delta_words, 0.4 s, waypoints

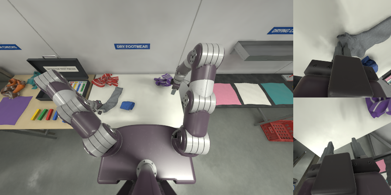R 227 678 461, 0 100 1, 35 -1 94, 60. L -394 813 362, 18 94 30, 76 -32 57, 9. Base. Head 0 60. Camera 1691, 0 87 50, 100 0 0

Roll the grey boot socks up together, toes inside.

R right 0 L right 1 away 1 tipaway 2 tipright 3 close 5 B500500500
